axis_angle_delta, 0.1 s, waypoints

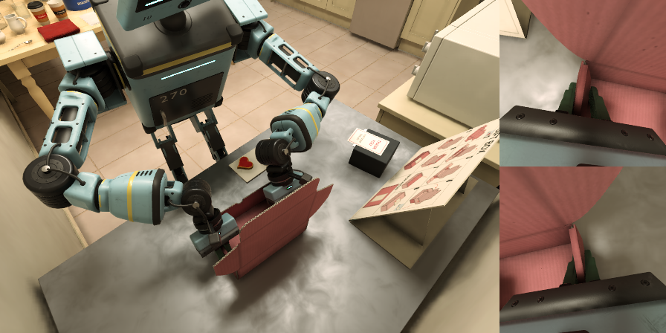R 637 -149 826, 55 4 -83, 7 -100 0, 9. L 624 73 832, 56 2 -83, 5 -100 1, 26. Base. Camera 913 -232 1555, -55 31 -77, 52 85 -3

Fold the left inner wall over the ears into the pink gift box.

right position: 0.1 -0.3 -0.5; rotation: -0.87 -0.42 -0.27 0.8; gripper: 0.7
left position: 0.2 0.5 0.2; rotation: 0.82 0.13 0.56 1.0; gripper: 2.1
base: 0.0 0.0 0.0
